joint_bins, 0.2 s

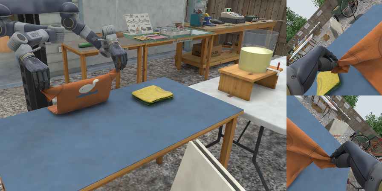R joints -45 84 89 100 -39 -75 -73, 581 -196 204, 19 4 -98, 96 20 19, 0, tips 15 42 125, 22 52 126, 3 49 125, -12 47 122, -28 49 109. L joints 48 54 -57 99 40 -75 15, 582 219 205, 18 -4 -98, -96 20 -19, 0, tips 17 -44 125, 23 -57 127, 2 -47 123, -13 -47 121, -27 -49 109. Torso joints 566. Base. Camera 1650 -597 639, -66 63 -41, 68 73 3

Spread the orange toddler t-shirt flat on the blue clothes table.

136 124 132 109 127 139 133 0 128 128 128 128 128 128 128 128 128 128 128 128 128 128 128 120 129 127 109 127 137 125 0 128 128 128 128 128 128 128 128 128 128 128 128 128 128 128 128 128 128 128
